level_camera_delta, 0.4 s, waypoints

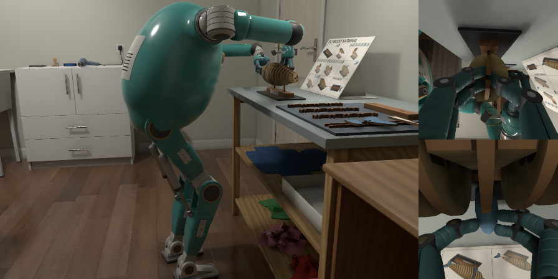R 382 132 1804, 0 100 3, -16 -3 99, 20, tips 0 -20 129, 12 19 131, -12 15 132. L 297 112 1896, 13 46 -88, 99 -1 15, 0, tips 0 8 145, 12 -9 146, -12 -9 146. Base. Camera 1017, 0 24 97, 100 1 0

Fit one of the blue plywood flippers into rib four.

R493501500500500500485t500511493i500491496m500490495 L500500500500500500500t500480489i500516492m500518491 B500500500
